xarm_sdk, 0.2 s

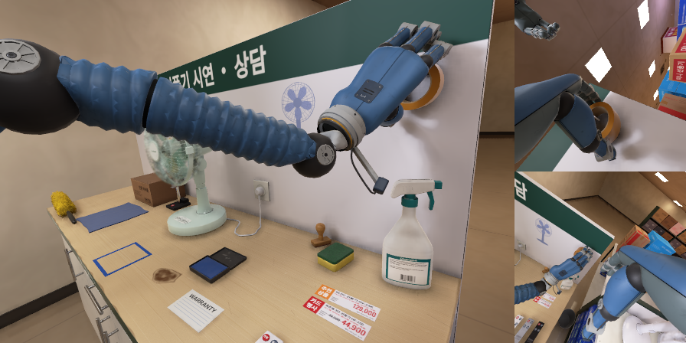R 772 -166 724, 0 0 -100, 100 0 0, 154, tips 26 -17 196, 37 167 199, 7 168 200, -22 168 194. L 1092 -44 476, 100 0 0, 0 50 -87, 130, tips 26 4 198, 37 -152 200, 7 -153 200, -22 -153 194. Camera 428 -189 452, 69 69 -24, 69 -72 -9
right.set_servo_cartesian([772.3, -166.2, 724.5, -179.8, 0.0, 90.0])
right.set_gripper_position(850)
right.move_thumb(26.3, -17.3, 196.4)
right.move_index(37.1, 167.0, 198.5)
right.move_middle(7.0, 167.8, 199.6)
right.move_ring(-22.1, 168.4, 193.7)
left.set_servo_cartesian([1091.8, -44.1, 475.7, -89.8, 30.0, -89.8])
left.set_gripper_position(718)
left.move_thumb(26.3, 3.6, 198.1)
left.move_index(36.9, -151.8, 200.3)
left.move_middle(7.0, -152.5, 199.8)
left.move_ring(-21.9, -153.4, 193.7)

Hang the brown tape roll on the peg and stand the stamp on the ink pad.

right.set_servo_cartesian([772.2, -166.2, 724.6, -179.8, 0.1, 90.0])
left.set_servo_cartesian([1091.6, -43.7, 475.8, -89.8, 30.0, -89.8])
left.set_gripper_position(720)
left.move_thumb(26.4, 3.4, 198.1)
left.move_index(36.8, -152.0, 200.2)
left.move_middle(7.1, -152.6, 199.8)
left.move_ring(-21.8, -153.2, 193.6)
